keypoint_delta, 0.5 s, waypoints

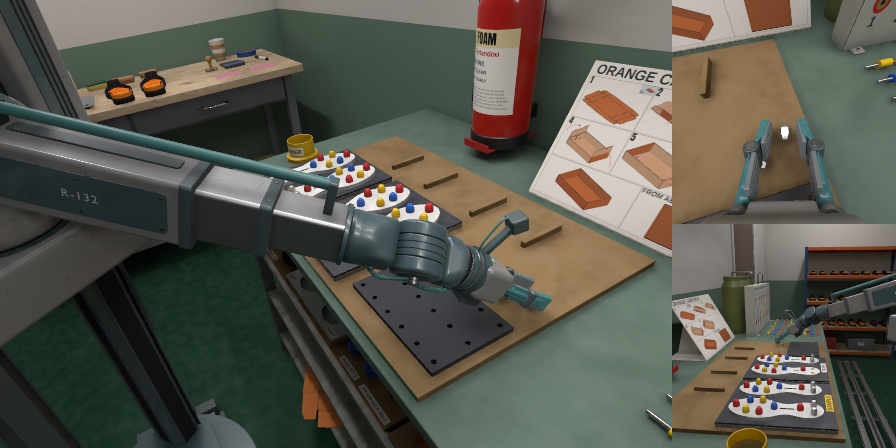R 246 482 497, 79 59 19, 23 0 -97, 32. Base. Camera 525, -7 54 84, 99 12 0

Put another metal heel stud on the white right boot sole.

R500514499500500501500500501 B500500500
